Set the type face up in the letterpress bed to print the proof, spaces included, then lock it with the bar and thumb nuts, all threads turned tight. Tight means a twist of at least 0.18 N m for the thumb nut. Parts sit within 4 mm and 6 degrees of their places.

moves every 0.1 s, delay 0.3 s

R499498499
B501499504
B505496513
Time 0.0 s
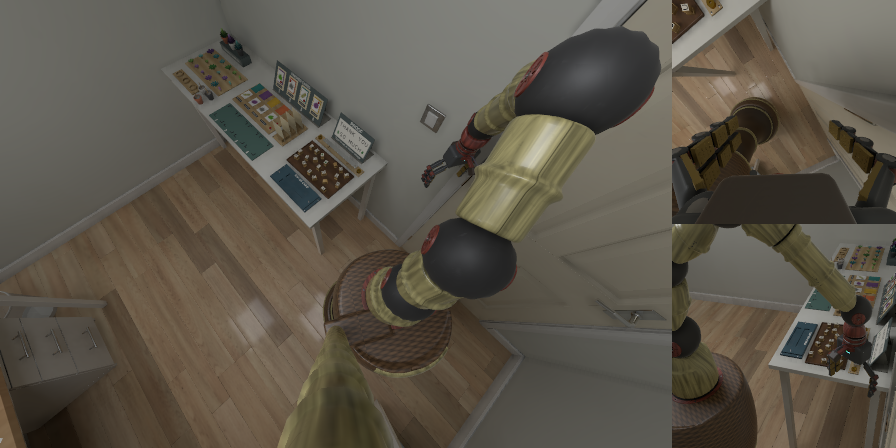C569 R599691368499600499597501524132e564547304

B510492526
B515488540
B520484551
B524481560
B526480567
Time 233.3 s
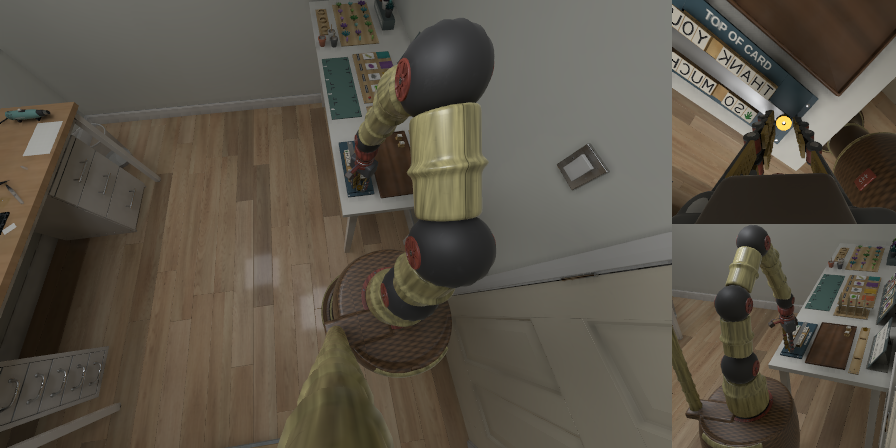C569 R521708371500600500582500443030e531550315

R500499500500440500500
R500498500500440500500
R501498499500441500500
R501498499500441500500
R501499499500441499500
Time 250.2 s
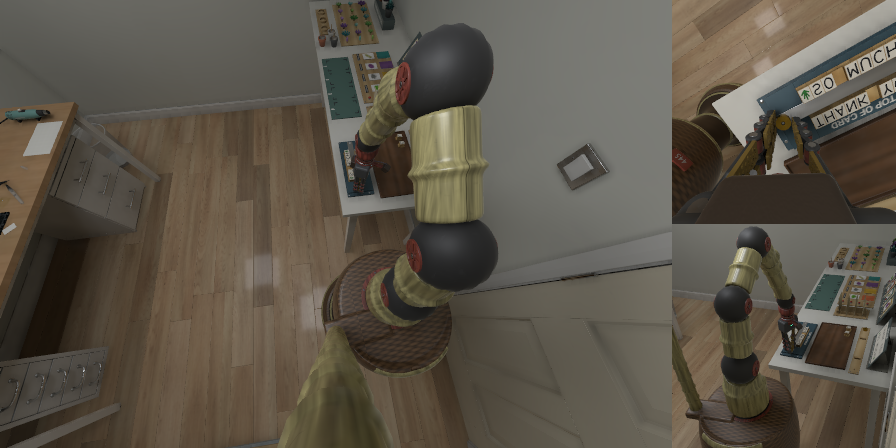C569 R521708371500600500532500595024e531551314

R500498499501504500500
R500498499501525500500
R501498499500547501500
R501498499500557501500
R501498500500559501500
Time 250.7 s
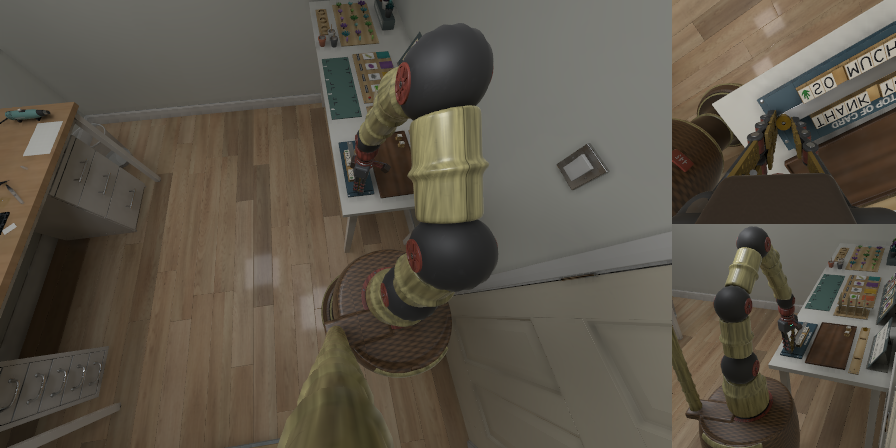C569 R521708371500600500534500594023e531551314

R501498500500559500500
R501498500500559500500
R501498500501559501500
R501498500501559501500
R501498500501559501500
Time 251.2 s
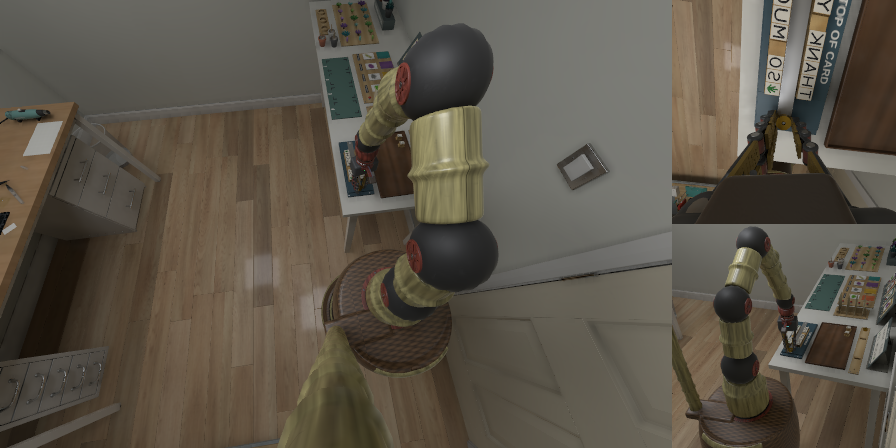C569 R521708371501600500598500521023e531551314

R501498500500560501500
R501498500500560500500
R502498500500560500500
R501498499501560501500
R501498500501556500500
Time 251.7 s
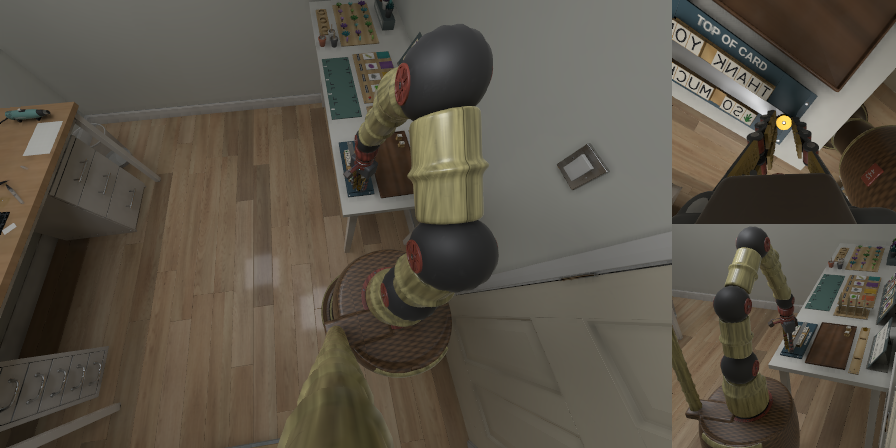C569 R521708371500600500562500421024e531551315

R501499499500535500500
R501499499500513500500
hold
hold
R500499500501515500500
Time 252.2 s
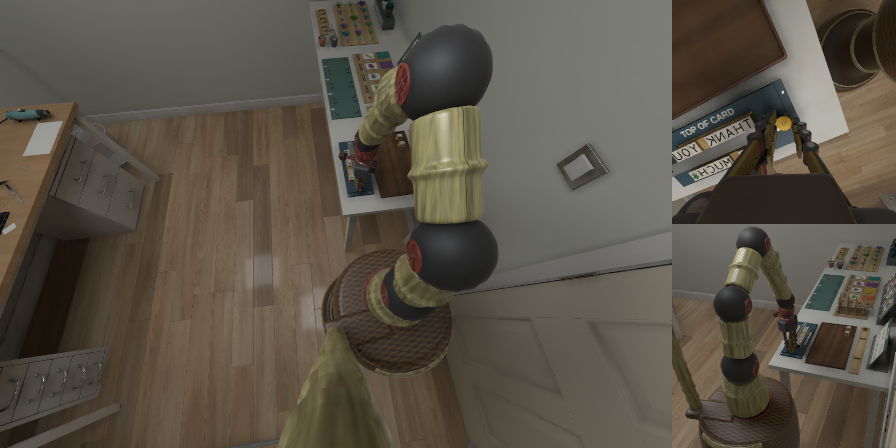C569 R521708371500600499470499404023e531551314

R500499500501527500500
R501499500500520500500
hold
hold
R501498500501515500500
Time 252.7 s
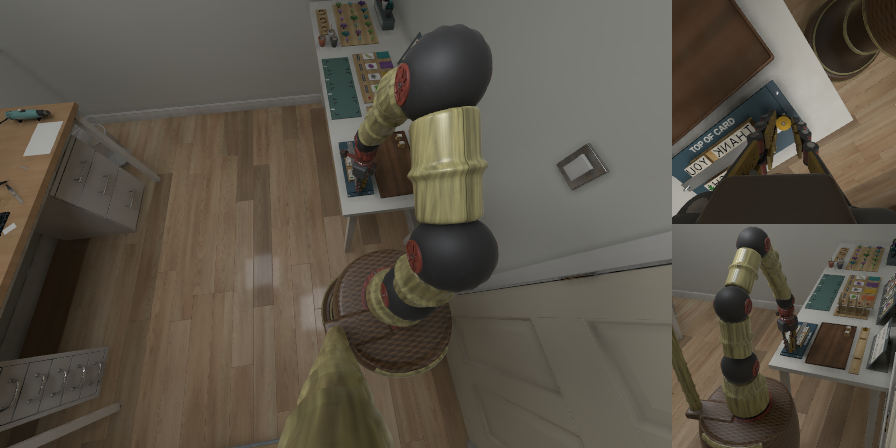C569 R521708371500600500451500413024e530551315

R501498500501529500500
R501498499501534501500
R501499499500533501500
R501499498500521500500
hold
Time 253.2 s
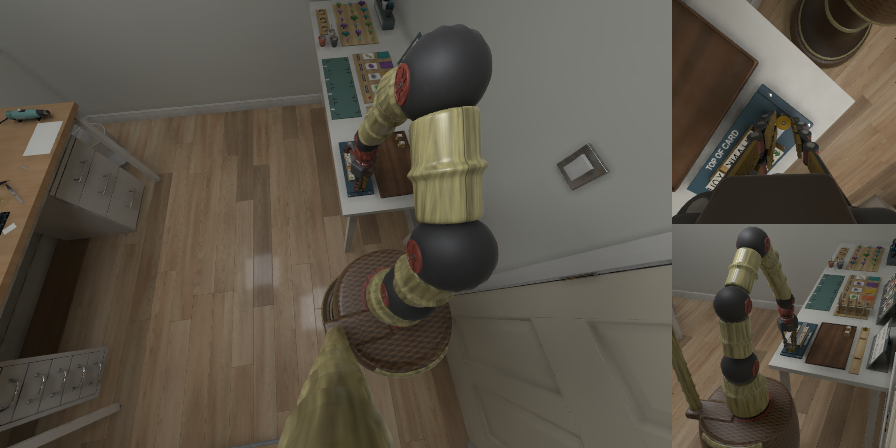C569 R521708371500600499429500430024e531551314

hold
hold
R501499499500500500511
hold
hold
hold
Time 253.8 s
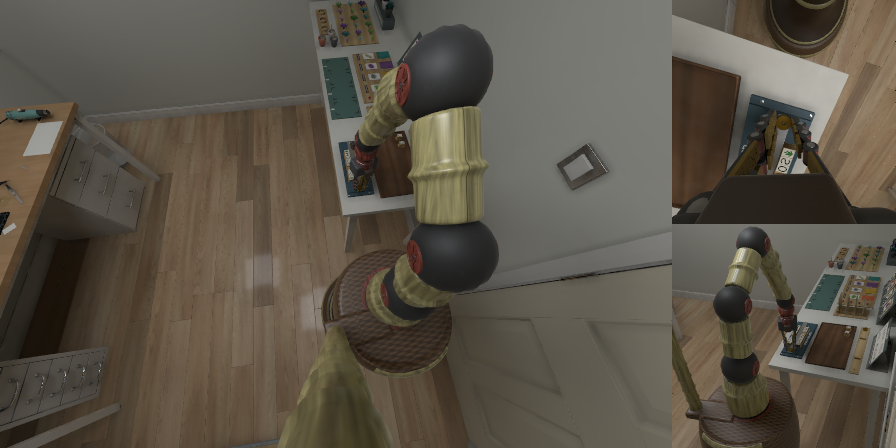C569 R521708371500600500411500455023e531551314

hold
hold
R501493500
R501484500
R507479506500496500500
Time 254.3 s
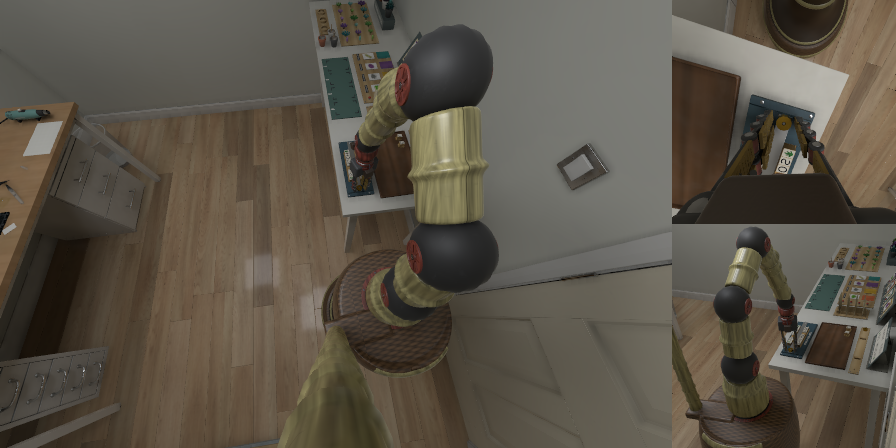C569 R521709371500600500411500455034e531551314

R516481516500489500500
R526487528500483500500
R534493536499478500500
R538495540500475500500
R538496541500474499500
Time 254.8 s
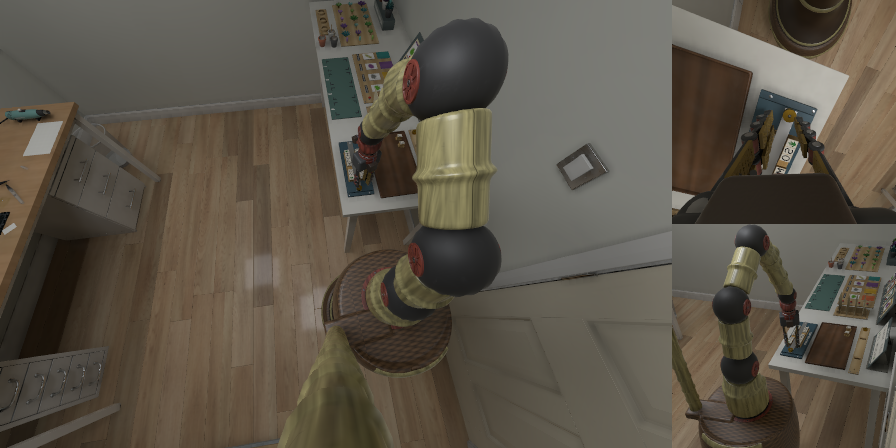C569 R524701375500600500414500448034e533548312

R538495540501474499500
R537496540501474499500
R537497541501474499500
R537499541501474499500
R537500540501475499500
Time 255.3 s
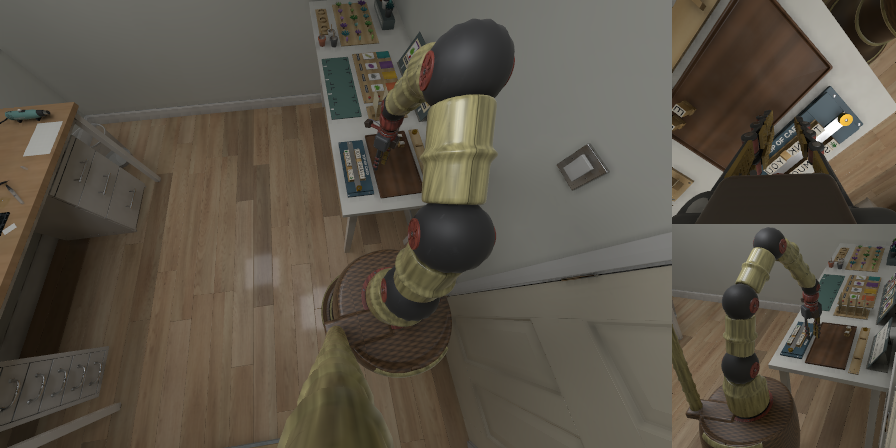C569 R543699396500600499446499416034e542554323

R537500540501475499500
R537501540501474499500
R536502540501474499500
R536503540501475499500
R536503540501475499500
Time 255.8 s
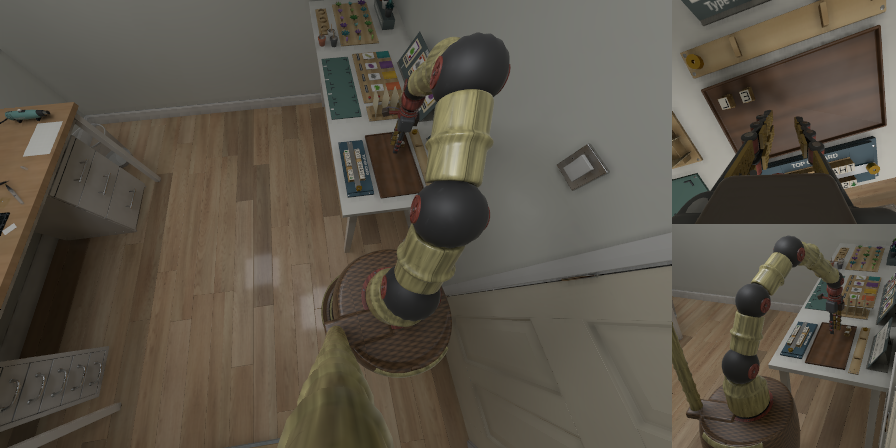C569 R563700419500600499492499400034e551566336

R534504537501476500500
R530504534501478500500
R524503527501482499500
R517503519501487499500
R511506513501491499500
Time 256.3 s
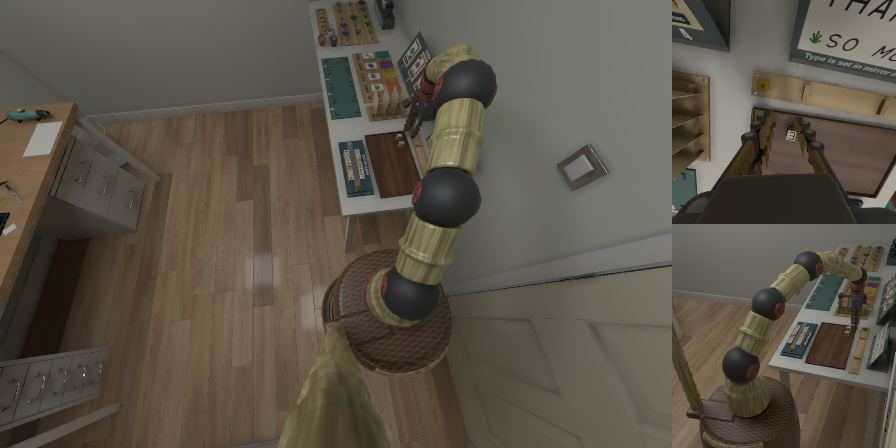C569 R583702441499600499539499408034e562584349

R507509508501494499500
R504508504501497499500
hold
hold
R499498498
